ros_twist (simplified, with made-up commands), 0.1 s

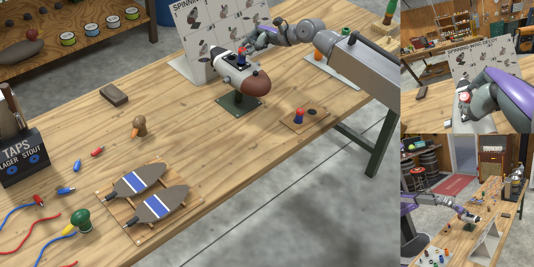R 895 293 221, 22 73 -65, 96 -29 -1, 3, tips 15 30 122, 16 65 123, 7 32 70, -8 28 64, -17 31 56. Base. Camera -121 933 1043, 64 -30 -71, -44 -90 -1

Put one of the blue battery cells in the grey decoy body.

twist: {linear: {x: -0.002, y: 0.010, z: -0.020}, angular: {x: 0.00, y: 0.00, z: 0.00}}
gripper: {position: 0.000}
thumb: {thumb_x: 0.000, thumb_y: 0.000, thumb_z: 0.000}
index: {index_x: 0.000, index_y: 0.000, index_z: 0.000}
middle: {middle_x: 0.000, middle_y: 0.000, middle_z: 0.000}
ring: {ring_x: 0.000, ring_y: 0.000, ring_z: 0.000}
little: {little_x: 0.000, little_y: 0.000, little_z: 0.000}
cmd_vel: {linear: {x: 0.000, y: 0.000}, angular: {z: 0.00}}
